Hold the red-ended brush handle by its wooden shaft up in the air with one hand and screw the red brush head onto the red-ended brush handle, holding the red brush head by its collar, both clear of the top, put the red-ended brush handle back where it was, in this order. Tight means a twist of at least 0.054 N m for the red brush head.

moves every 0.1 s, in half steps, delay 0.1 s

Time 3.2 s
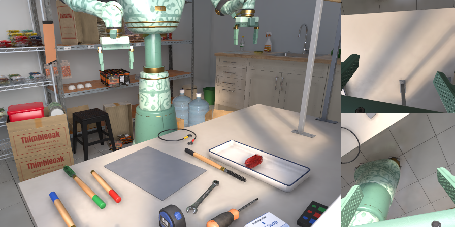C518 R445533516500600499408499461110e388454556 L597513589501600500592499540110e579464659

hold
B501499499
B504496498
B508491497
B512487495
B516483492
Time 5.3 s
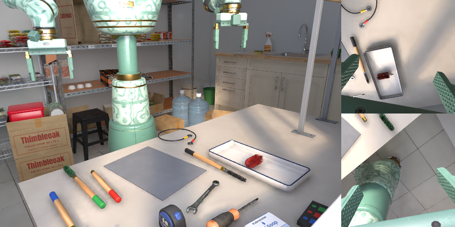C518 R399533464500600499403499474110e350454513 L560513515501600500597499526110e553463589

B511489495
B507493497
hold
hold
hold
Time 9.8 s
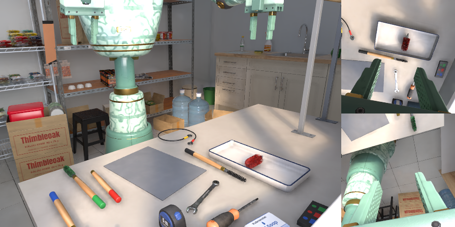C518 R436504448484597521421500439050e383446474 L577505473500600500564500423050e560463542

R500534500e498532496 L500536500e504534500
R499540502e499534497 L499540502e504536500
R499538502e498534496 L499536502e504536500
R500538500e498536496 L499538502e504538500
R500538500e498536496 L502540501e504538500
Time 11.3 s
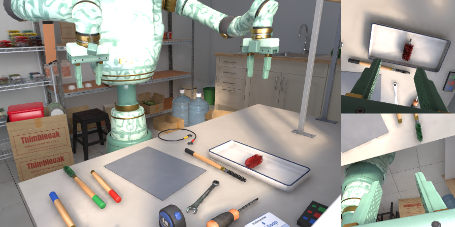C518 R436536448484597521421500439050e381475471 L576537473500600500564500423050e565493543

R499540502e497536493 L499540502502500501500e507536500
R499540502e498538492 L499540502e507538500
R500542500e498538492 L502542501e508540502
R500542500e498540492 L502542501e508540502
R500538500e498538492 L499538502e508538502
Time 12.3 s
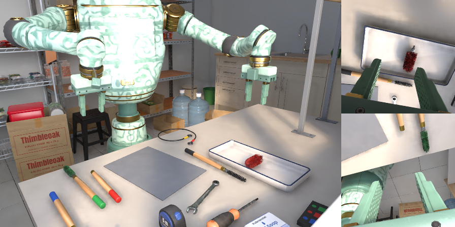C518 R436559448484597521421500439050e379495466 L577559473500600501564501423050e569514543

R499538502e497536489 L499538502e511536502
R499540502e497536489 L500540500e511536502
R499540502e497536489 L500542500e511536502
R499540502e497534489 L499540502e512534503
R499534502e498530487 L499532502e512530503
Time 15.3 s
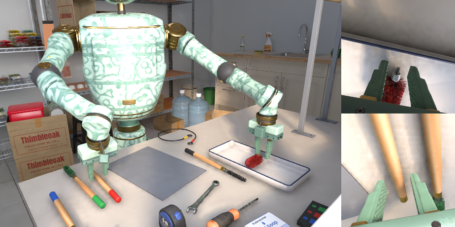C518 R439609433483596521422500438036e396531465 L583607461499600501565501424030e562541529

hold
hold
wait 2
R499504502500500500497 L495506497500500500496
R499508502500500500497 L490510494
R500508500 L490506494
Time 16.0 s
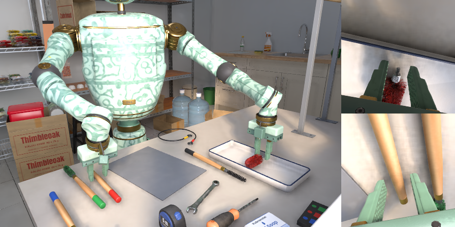C518 R439609433484597520422500438035e395531465 L582608460499600500565501424026e561541528

R500504500 L493500496
R501502503
L498500499
hold
R500500500500500500467 L500498500500500500474
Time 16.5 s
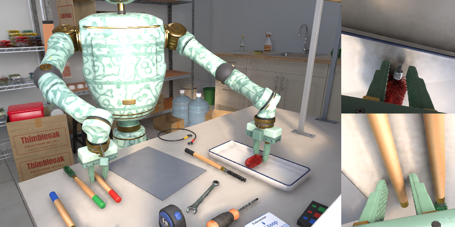C518 R439611433484597520422500438033e396532466 L581609459500600501565501424026e560541527

hold
hold
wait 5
L499498502
hold
hold
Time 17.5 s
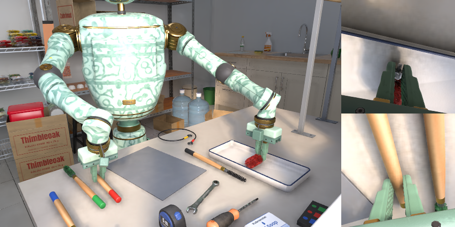C518 R440611433484597520422500438016e396532466 L581608459500600501565501424010e560541527

hold
Le509488501
Le516476500
Le517470499
Le515470498
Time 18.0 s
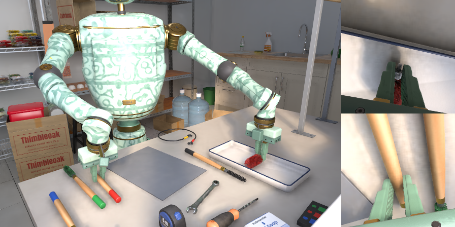C518 R440611433484597520422500438016e396532466 L581608459500600501565501424010e562539527

Le514470497
Le512470496
L502496501498500499500e512472496
Le510472495
Le506470490
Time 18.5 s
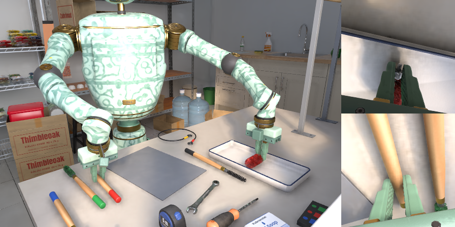C518 R440611433484597520422500438016e396532466 L581608459500600500565500424010e566531526

R499496502 L500494500e506470490
R499486502 L502470501e513468501
R500472500 L500444500e521466512
R500458500 L498422487494498499500e522462513
R499450502 L499414467487494494500e516460512
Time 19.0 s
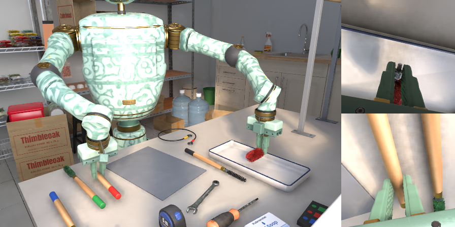C518 R440607433484597520422500438016e395531465 L581600459501600499565499424010e569522526

R499448502503502499500 L504416439475492487500
R502448501505504496500 L507424418465490484500
R508448502511508490500 L508428409459492482500
R514448504515514486500 L507428406455496482500
R519448504519516484500 L503424406453500481500
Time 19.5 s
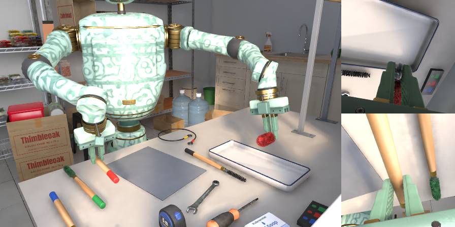C518 R441593434490596526419507442016e390524462 L582579439514595472568470433010e571514526

R526450504520516482500 L500422407453504481500
R530454504519516481500 L495418408452508483500
R536454503517516480500 L490416412452510483500e495490490
R538456502517516480500 L480412418452514483500
R540458503515518479500 L470410421452520483500
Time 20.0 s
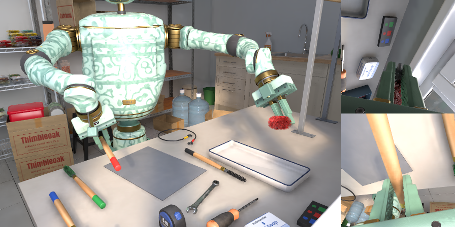C518 R449580434512590542415531458016e391520461 L582557415525571434557435451010e570512523

R541460501516518477500 L463410429455524482500
R544460501516516477500 L456408438456526483500
R546462502513516478500 L443408447456530483500
R547462500512518477500e505512503 L434408455458532484500
R545460499512518477500e504520505 L426412465461536483500
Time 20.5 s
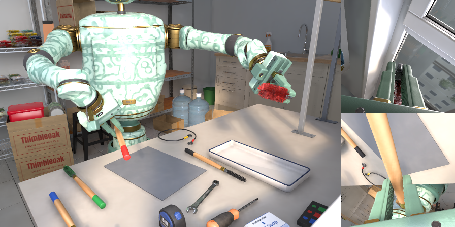C518 R461569435536578550418553477016e393520461 L570533397514536408536411471010e568511521

R543460498512516477500e505522508 L418416474464540483500
R545462499510516476500e503522507 L409422485466542482500
R545462499511516474500e503522507 L402428497468546483500
R543460498511516474500e501520505 L396436510471550482500
R543460498508518475500e497518505 L392446521476552481500
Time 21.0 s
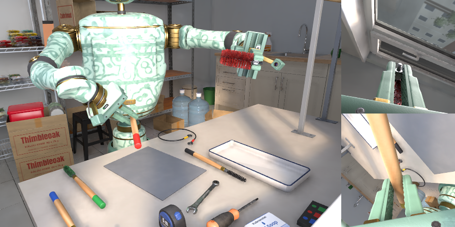C518 R473559434560562551431572496016e395525463 L546512393480505402514401492010e567508518

R546460497507518474500e494516506 L391460534482554480500
R543460498507518474500e497518505 L391472549485558479500
R543460498507516474500e499522506 L395490563490562478500
R543460495506516475500 L400502573497562475500
R543460495504518474500 L412516585504562474500
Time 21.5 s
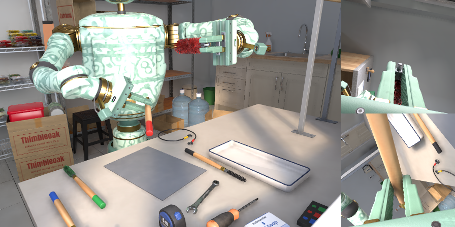C518 R485548433580541543450586510016e394530465 L517504404434501425494400505010e565493516

R543458495505518473500 L424526592509562473500
R542458497503516472500 L441538598515562472500
R542460497502516473500 L460544602520560470500
R541460494502518473500e505516508 L480548600528556470500e485480491
R541458494500518472500e514524515 L497546598533552469500e484488488
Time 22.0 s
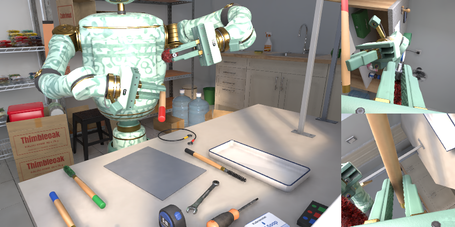C518 R497537431593518531475595520016e396536467 L501513429408527472471404503010e561483515

R540460496499518474500 L513544594537548466500e483490485
R538462495499516474500 L525538583540540465500e483494482
R531468495499514478500e515514509 L524528554533528473500e477504477
R523476497499510486500e518512513 L516518524523518481500e474506473
R509486501500506493500e513510513 L508508507512510491500
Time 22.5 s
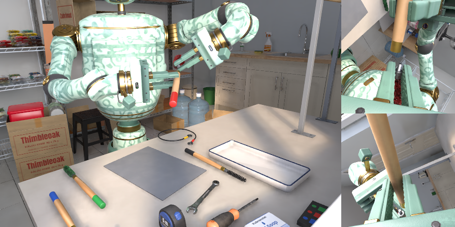C518 R507528430598497517499598521016e401541470 L505523449416553515445417489010e558482512

R502496501e504504505
hold
L499500502
hold
L502498501501496510500
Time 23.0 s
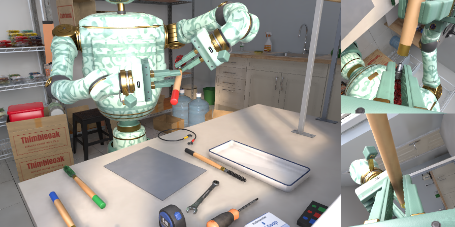C518 R507527430599495516502598521016e402542472 L505524449418554520443419488010e555482510

L502496501502492524500
L502496501502488539500
L500494500503488549500
L498496499505488554500
L497496498505488554500
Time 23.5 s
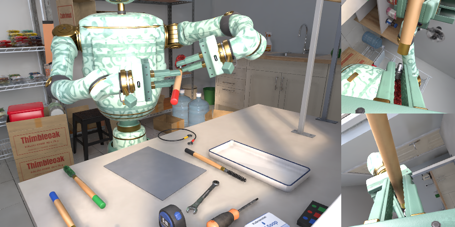C518 R507527430599495516502598521016e402542472 L506523449404526513472406482010e560491512

L499494497505488554500
L499494497504488556500e506562509
L499496497504486556500
L499496497505488554500
L501496498505488554500
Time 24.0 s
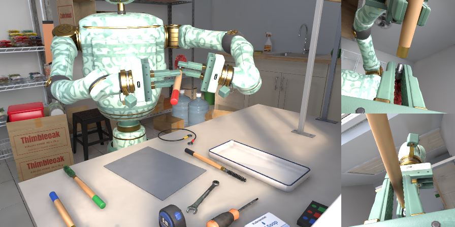C518 R507527430599495516502598521016e402542472 L506522448403475502524405478010e563508514

L501496498505488554500
L501496498505488554500e485556502
L501496498505488554500
L501496498504488556500
L501498498505488554500
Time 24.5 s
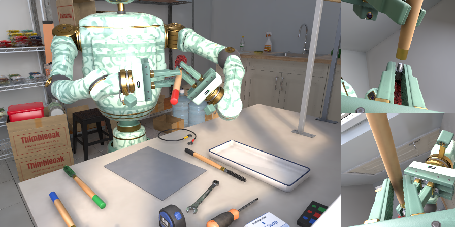C518 R507527430599495516502598521016e402542472 L506521447428431491569430480010e560524515

L501498498505488554500
L503496499505488554500e466548498
L503498499505488554500
L503498499505488554500
L504500498505488554500
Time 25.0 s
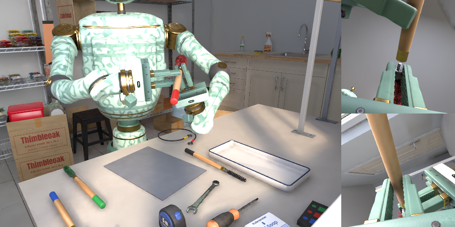C518 R507527430599495516502598521016e403542472 L507520446472406482596474487010e551539515

L504500498505488554500
L503500499505488554500e449536492
L501500498504490551500
L500500500503492542500
L502500501502494532500
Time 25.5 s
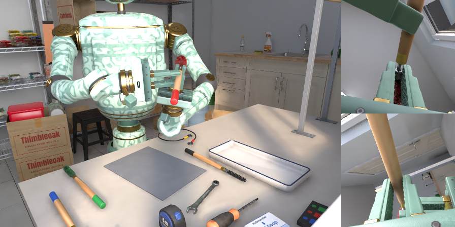C518 R507527430599495516502598521016e403542472 L508520445522405478597523497010e537550514

L502500501501496517500
hold
hold
L497500501500502500500
L498500499500504500500
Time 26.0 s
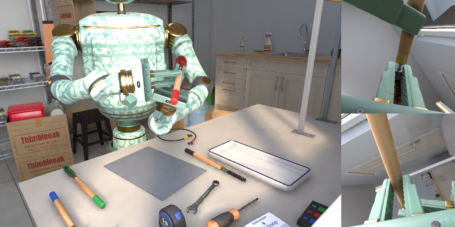C518 R507527430599495516502598521016e403542472 L509521445533408478594534500010e532553514

L498500499
hold
L498500499
L499500497
L499498497
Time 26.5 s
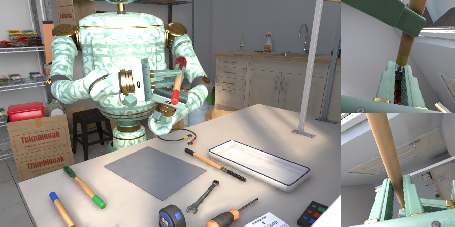C518 R507527430599495516502598521016e402542472 L509521445533408477594534498010e532553513

L499498497
hold
hold
L500498500497502489500
L499498502497504477500
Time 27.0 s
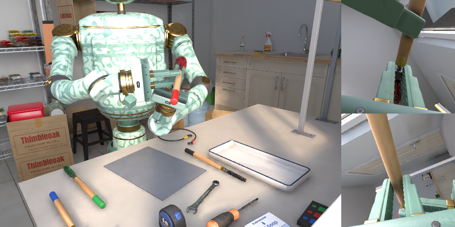C518 R507527429599495515502598521016e402542472 L508521444532408477594533498010e532552513

L497498501496506465500
L497496501496510456500e548468498
L497498501497510451500
L497498501495510450500
L497498501495510450500
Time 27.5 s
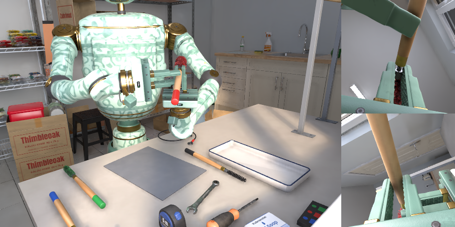C518 R507527429599495515502598521016e402542472 L507521444494402479599496490010e542546513

L497498501495512450500
L497498501495510450500
L497500501494510452500e531452495
L497500501494510452500
L496500500495510450500
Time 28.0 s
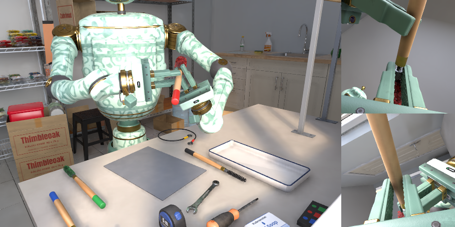C518 R507527429599495515502598521016e402542472 L506521444445418488583448481010e553533513

L496500502495510450500
L496500502495510450500
L497500501495510450500
L497500501495510450500
L499502502494510452500e506444490
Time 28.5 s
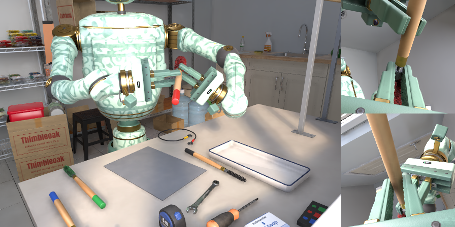C518 R507527429599495515502598521016e402542472 L506522444415447496552418477010e558523512

L499502502494510452500
L497502501495512450500
L499502502495510450500
L500502500495510450500
L500502500495510450500
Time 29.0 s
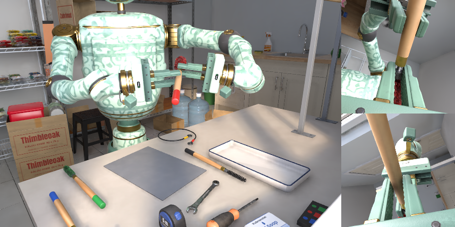C518 R507527430599494515502598521016e403542472 L505523445401491507508403478010e559508510

L500502500495510450500
L502502501495510450500
L502502501495510450500
L503502499493510449500e475438487
L503502499493512449500
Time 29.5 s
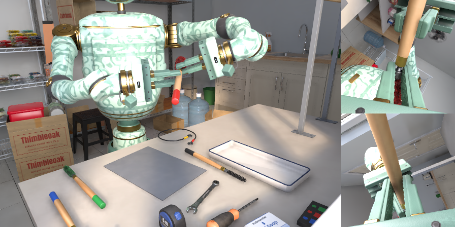C518 R507527430599494515502598521016e403542472 L505524445408536517461409483010e556493507

L503500499495510450500
L503500499495510450500e472458492
L504502500495510450500
L503502499494510452500
L503500499495510450500e465462495
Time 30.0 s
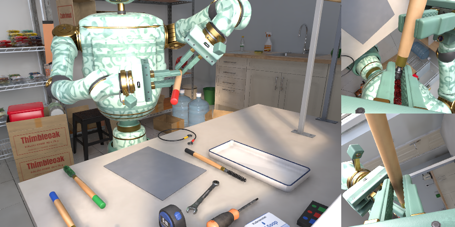C518 R507527430599495515502598521016e403542472 L506525445436574523423436493010e547479505

L504500500493510449500
L504500500495510450500e464470494
L504500500495510450500
L505500499495510450500e454472491
L504498500495510450500e455478489
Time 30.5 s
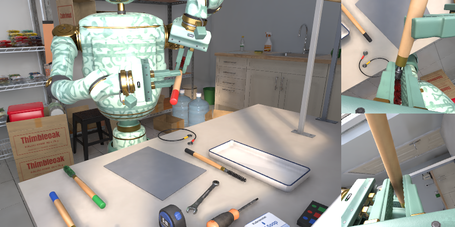C518 R507527430599495516502598521016e403542472 L507526445479595523403477504010e537470503

L504498500495510450500
L504498500495510450500e450482491
R499498502498500499500 L505498499496510449500
L505498499496510449500e445490490
L503496499495510450500e454498491
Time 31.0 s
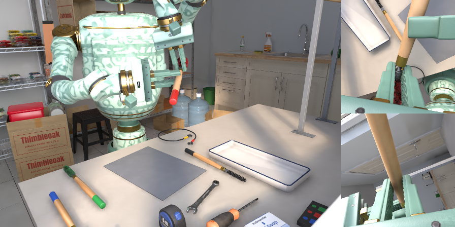C518 R507527430599494516502598521016e403542472 L508526445526595518404523515010e524464501

L503496499496508460500
L503498499496506472500
L503498499498502485500
hold
hold
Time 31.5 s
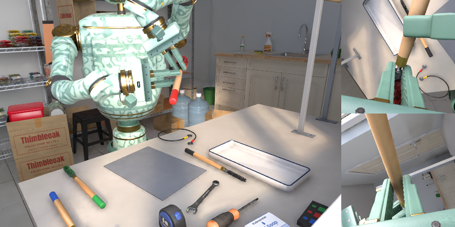C518 R507526430599494516502598521016e403542472 L509525445551585514414548519010e515463499

L501498505
L502496508
L500496507
hold
hold
L501498503500500500540
